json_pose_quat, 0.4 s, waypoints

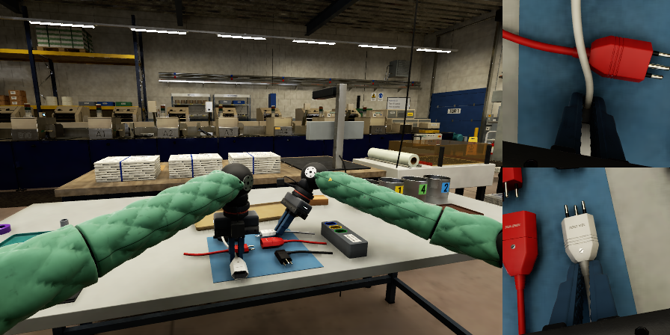R 832 -195 18, 7 56 -82, 99 -13 0, 8. L 733 -12 12, 0 0 -100, -22 -98 0, 10. Camera 147 189 368, 91 -38 -18, -39 -92 0
{"right": {"position": [0.832, -0.195, 0.018], "rotation": [0.197, -0.719, -0.628, -0.223], "gripper": 0.008}, "left": {"position": [0.733, -0.012, 0.012], "rotation": [0.002, -0.994, 0.109, 0.000], "gripper": 0.010}}

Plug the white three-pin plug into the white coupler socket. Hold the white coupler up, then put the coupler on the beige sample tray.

{"right": {"position": [0.799, -0.171, 0.102], "rotation": [0.165, -0.796, -0.526, -0.248], "gripper": 0.000}, "left": {"position": [0.774, -0.018, 0.105], "rotation": [0.002, -1.000, 0.009, 0.000], "gripper": 0.000}}
